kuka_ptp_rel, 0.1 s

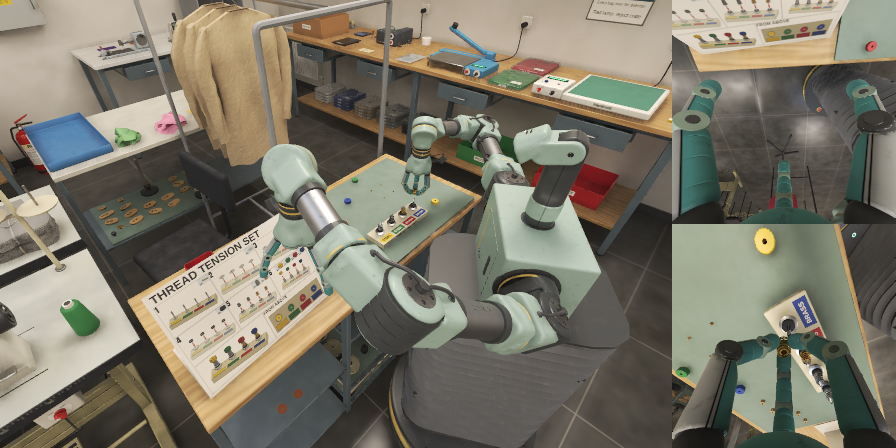R joints 98 87 -80 134 -124 129 94, 292 -402 919, 1 -1 -100, 3 100 -1, 12, tips 0 -14 146, 12 7 146, -13 7 145. L joints 129 32 -103 78 -109 133 -98, 503 214 1125, 0 0 -100, -9 -100 0, 142, tips 0 82 147, 71 -41 147, -71 -41 147. Torso joints 253. Base. Camera 306 666 1664, 20 -73 -66, -97 -24 -3

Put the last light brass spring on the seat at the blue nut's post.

R: PTP_REL {A1 -0.23, A2 -0.10, A3 -0.02, A4 0.05, A5 0.00, A6 -0.30, A7 0.30}
R: GRIP(0.0)
